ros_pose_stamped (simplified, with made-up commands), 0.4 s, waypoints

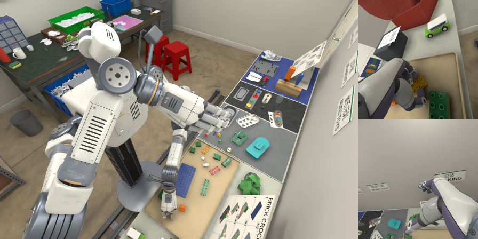R 485 7 725, 21 75 -62, 97 -24 4, 96, tips 15 -12 123, 21 106 124, 4 106 125, -13 107 122, -28 104 102. L 400 -124 6, -1 0 -100, -51 86 0, 16, tips 17 -24 107, 17 -66 108, 6 -43 74, -10 -40 65, -21 -39 59. Base. Camera 610 -298 1052, -37 53 -77, 82 57 0
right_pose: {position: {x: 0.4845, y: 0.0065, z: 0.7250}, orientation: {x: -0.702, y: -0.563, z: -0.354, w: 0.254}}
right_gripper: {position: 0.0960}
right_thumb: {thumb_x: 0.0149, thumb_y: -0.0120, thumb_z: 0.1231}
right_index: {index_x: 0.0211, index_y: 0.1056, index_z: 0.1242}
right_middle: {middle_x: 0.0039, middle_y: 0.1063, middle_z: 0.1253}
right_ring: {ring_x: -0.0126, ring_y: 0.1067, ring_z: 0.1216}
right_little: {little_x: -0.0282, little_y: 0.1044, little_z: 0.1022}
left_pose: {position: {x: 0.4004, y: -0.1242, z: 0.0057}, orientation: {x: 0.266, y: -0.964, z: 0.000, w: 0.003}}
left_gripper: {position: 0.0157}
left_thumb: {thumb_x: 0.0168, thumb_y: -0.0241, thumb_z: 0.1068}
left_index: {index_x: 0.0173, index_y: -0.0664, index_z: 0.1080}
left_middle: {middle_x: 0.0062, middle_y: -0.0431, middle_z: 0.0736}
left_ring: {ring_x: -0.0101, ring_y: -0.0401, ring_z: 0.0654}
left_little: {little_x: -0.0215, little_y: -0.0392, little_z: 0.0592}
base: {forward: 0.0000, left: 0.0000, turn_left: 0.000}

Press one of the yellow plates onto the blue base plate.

right_pose: {position: {x: 0.4848, y: 0.0063, z: 0.7245}, orientation: {x: -0.702, y: -0.563, z: -0.353, w: 0.254}}
left_pose: {position: {x: 0.3981, y: -0.1174, z: 0.0046}, orientation: {x: 0.175, y: -0.985, z: 0.000, w: 0.002}}
left_gripper: {position: 0.0007}
left_thumb: {thumb_x: 0.0168, thumb_y: -0.0291, thumb_z: 0.1048}
left_index: {index_x: 0.0182, index_y: -0.0604, index_z: 0.1050}
left_middle: {middle_x: 0.0063, middle_y: -0.0432, middle_z: 0.0688}
left_ring: {ring_x: -0.0100, ring_y: -0.0406, ring_z: 0.0611}
left_little: {little_x: -0.0205, little_y: -0.0393, little_z: 0.0559}
base: {forward: 0.0000, left: 0.0001, turn_left: 0.000}
